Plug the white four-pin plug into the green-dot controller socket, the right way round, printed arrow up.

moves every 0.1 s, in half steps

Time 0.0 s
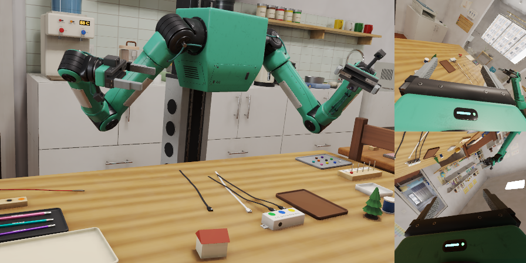C513 R468520506598507484518471594110e419564594 L620511529454508412417462540110e638561652

R499498503 L499498503
R505500496493502503500
R515506486484504508500
R527512474472506516500
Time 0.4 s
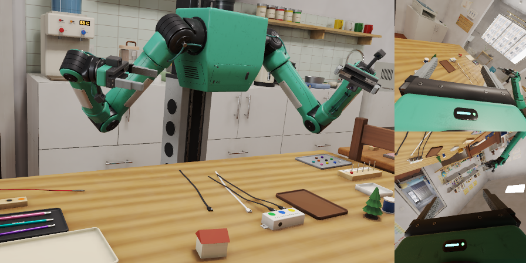C513 R471521504598510481520479596110e419565593 L620511529454508412416462540110e638561652

R535516463462506523500
R540518454453506527500
R544522448449506531500
R546524447446506535500
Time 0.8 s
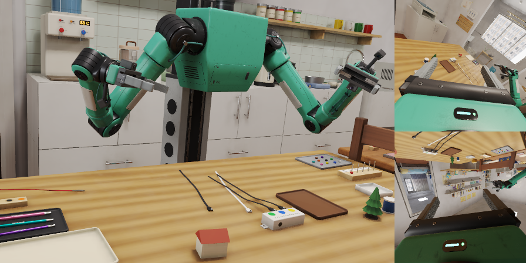C513 R479526493593522472525517595110e422567585 L620511529454508412416462540110e638561652

R546522449447504537500 L502498504
R546522449449502538500
R546524449450500539500
R545526450451498541500 L499498503
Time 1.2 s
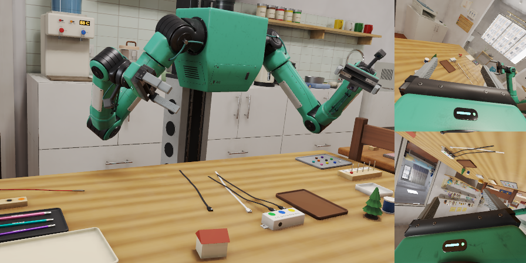C513 R489531482585535461514557581110e423567576 L621511529454508412416462540110e639561652

R545524450454496542500
R545526450455494544500
R546526452457492545500
R546528452458492547500
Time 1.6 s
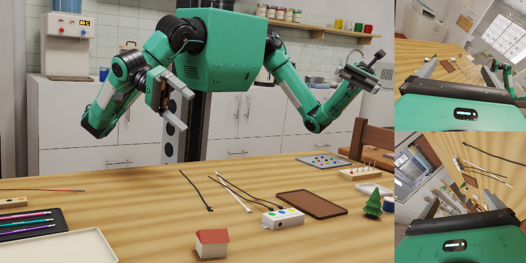C513 R499537471574547452487580559110e421564565 L620511529454508412416462540110e639561652

R546528452459490549483
R546528453462488549500
R545530456464486550479
R545532456467484551500e499460420
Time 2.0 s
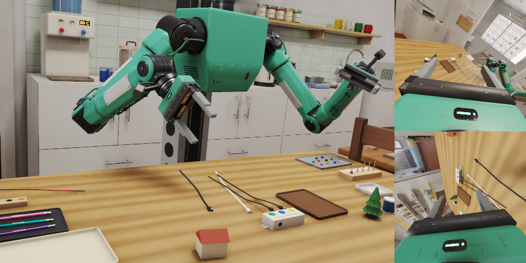C513 R509544460560558444452581533077e418556551 L620511529454508412416462540110e639561652

R545534456470484552483
R547536455471482554500
R545538456472480553483e518452414
R544540459475480554500e532460418
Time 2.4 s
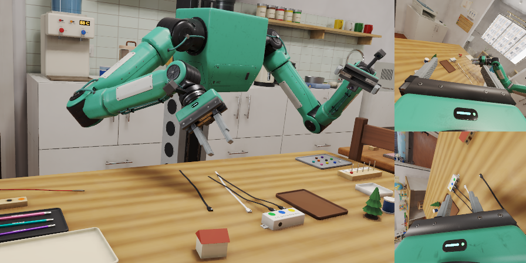C513 R519552450544566439421561509043e420547533 L620511529454508412416462540110e639561652

R543542460479480557483e545468423
R544544461481478558500e557478428
R544546461485476556500e566490439
R540544468488478550500e565498451
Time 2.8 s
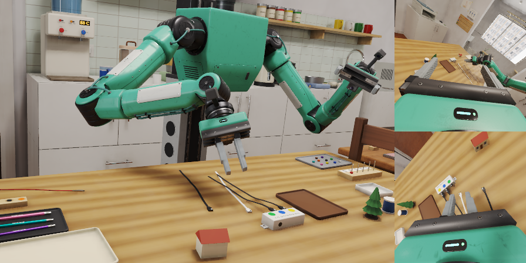C513 R528562441526572435404524488026e431542518 L620511529454508412416462540110e638561652

R532538474489480543500e558502463
R523530482494484534500
R516518488496490524500
R510510493498494514500
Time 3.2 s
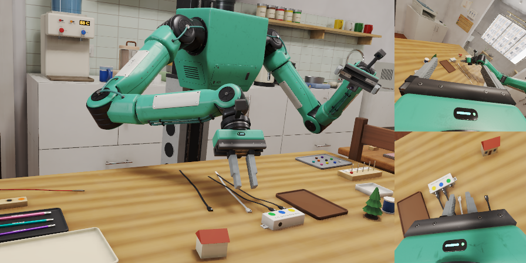C513 R533568437516574434402501478026e440542512 L620511529454508412416462540110e639561652

R505506497
R503502501
hold
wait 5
R499496503
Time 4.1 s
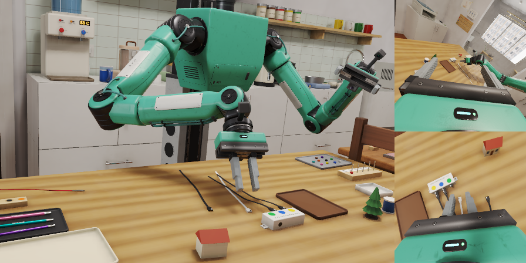C513 R534569437515574435403500477026e442542512 L620511529454508412416462540110e639561652

R497494504
hold
hold
R501500502500500500495
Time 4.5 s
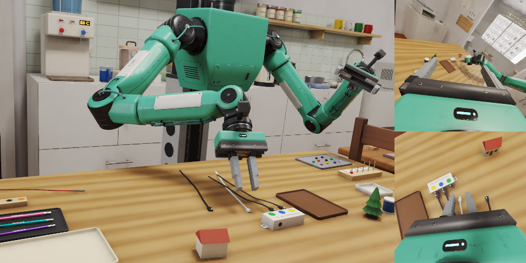C513 R533568437515574435403500477026e441542512 L620511529454508412417462540110e639561652

R504510500
R509520496
R510530493
R509534496
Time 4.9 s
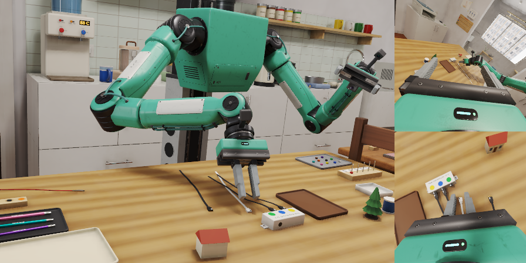C513 R535574436515574435403500477021e443544512 L620511529454508412417462540110e639561652

R504532498
R502522499
R501514502
R501506502
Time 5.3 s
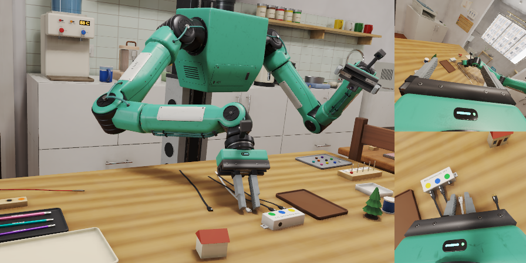C513 R536578435515574435403500477021e444545513 L620511529454508412416462540110e639561652

hold
R499498503
R499498503500500500479
Re506508504
hold
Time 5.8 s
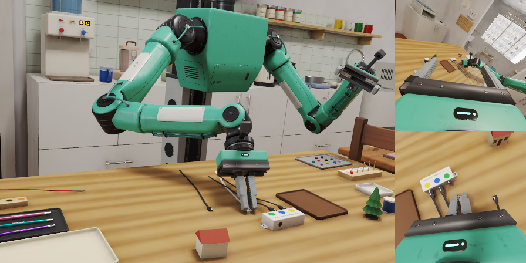C513 R535579435515574435403500477009e444546513 L620511529454508412417462540110e639561652

hold
hold
hold
R501488502499492498500
R504482500500484500500
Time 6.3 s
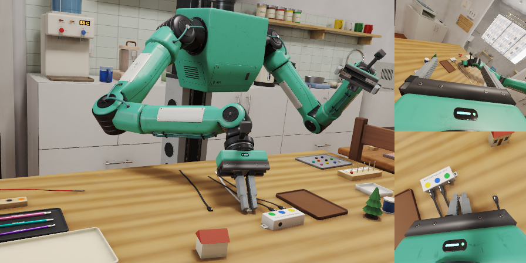C513 R536578435517574435403500475009e444546513 L620511529454508412417462540110e639561652

R509478496500474500500
R516482492500468500500
R517490490500468500500
R515498486500474500500
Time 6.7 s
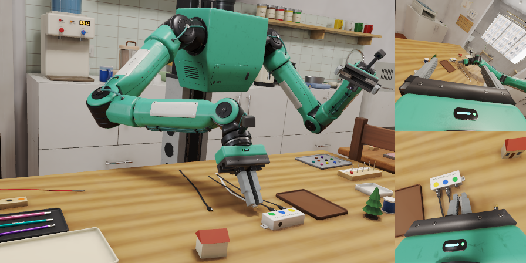C513 R538575433529574440410500456009e440540511 L620511529454508412416462540110e639561652

R512500488500484500500
R507498492
R503498496
hold
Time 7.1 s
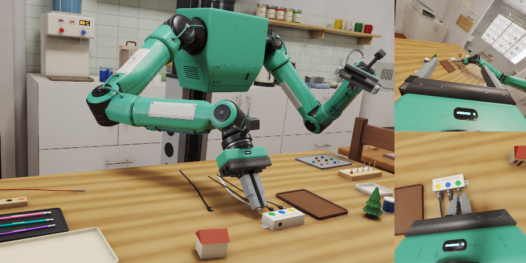C513 R540576431534574442414500450009e441539510 L620511529454508412417462540110e639561652

R501496502
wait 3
R503498501
R504498498
R505498496
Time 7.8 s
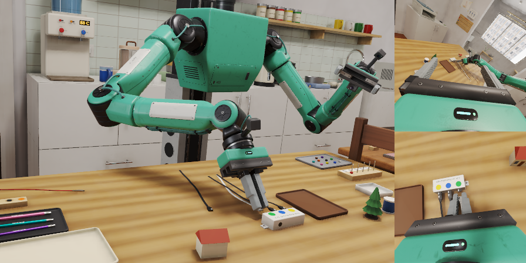C513 R541576431534574442414500450009e442540510 L620511529454508412417462540110e639561652

R506498495
R505498496
R503496496
R503496496
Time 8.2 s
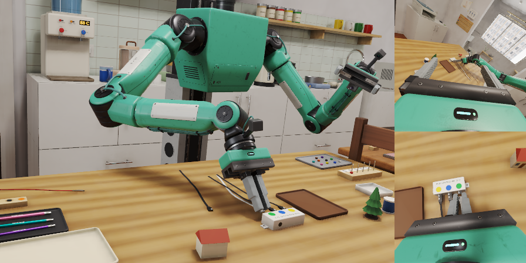C513 R541576429533575442414500450009e443540509 L620511529454508412417462540110e639561652

R502496499
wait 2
R503496496
R505496493
hold
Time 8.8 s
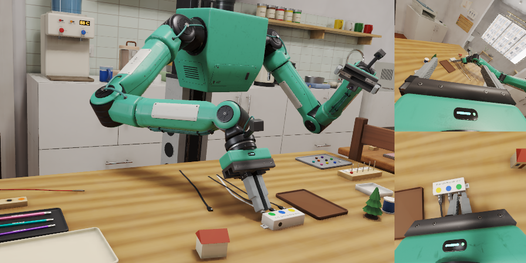C513 R542576429533575443414500450009e444540509 L620511529454508412416462540110e639561652

hold
hold
hold
R504496494
R507496492
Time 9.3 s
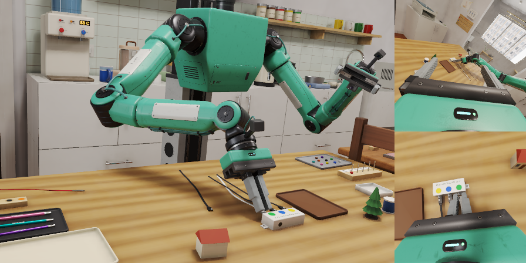C513 R542576429533575443414500450009e444540509 L620511529454508412416462540110e639561652

R508496489
R508496489
hold
hold
R503496496
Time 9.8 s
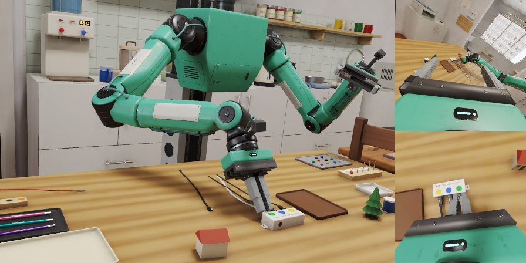C513 R542576428533575443414500450009e445540508 L620511529454508412416462540110e639561652

R503496501
R501496502
R500496504
hold
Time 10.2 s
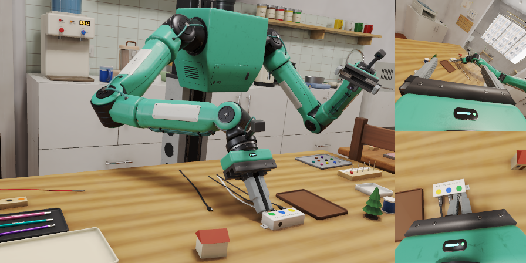C513 R542576428533574442414500450009e444540508 L620511529454508412416462540110e639561652

hold
R502494504500500500510
R501494502500500500508
R501496502
